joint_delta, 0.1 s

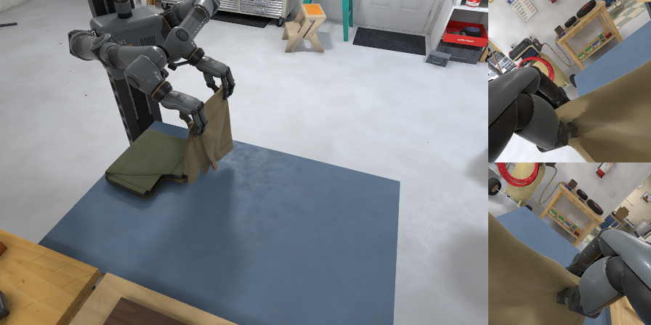R joints 101 21 -50 13 90 -59 -26, 831 -105 1088, 21 13 -97, 80 55 25, 2, tips 16 32 123, 24 50 125, 6 51 126, -13 47 121. L joints 117 35 -102 77 73 -85 100, 721 56 1088, 21 15 -97, -78 -56 -26, 2, tips 13 -38 122, 24 -55 125, 6 -58 125, -13 -51 121. Torso joints 546. Base. Camera 1540 -461 1701, -58 43 -70, 60 80 0

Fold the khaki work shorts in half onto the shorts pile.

R502496499498498501502498t506541480i498475486m500484491r500500500 L500506500505499502500498t509463480i498523488m500515493r501506497 B500500478
